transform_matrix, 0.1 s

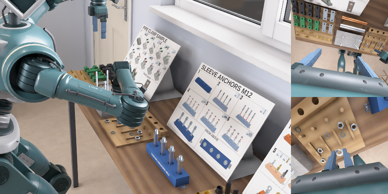R 379 -86 830, -1 -1 -100, -25 -97 1, 22. L 402 253 1089, 0 0 -100, 0 -100 0, 110. Base. Camera -84 -1330 1547, 38 82 -42, 92 -40 4
right matrix: 0.967 -0.254 -0.006 0.379 -0.254 -0.967 -0.007 -0.086 -0.004 0.008 -1.000 0.830; gripper: 0.022
left matrix: 1.000 0.002 0.001 0.402 0.002 -1.000 -0.001 0.253 0.001 0.001 -1.000 1.089; gripper: 0.110
base: 0.000 0.000 0.000

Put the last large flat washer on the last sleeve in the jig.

right matrix: 0.966 -0.259 -0.007 0.400 -0.259 -0.966 -0.008 -0.132 -0.005 0.010 -1.000 0.853; gripper: 0.000
left matrix: 1.000 0.002 0.001 0.402 0.002 -1.000 -0.001 0.253 0.001 0.001 -1.000 1.088
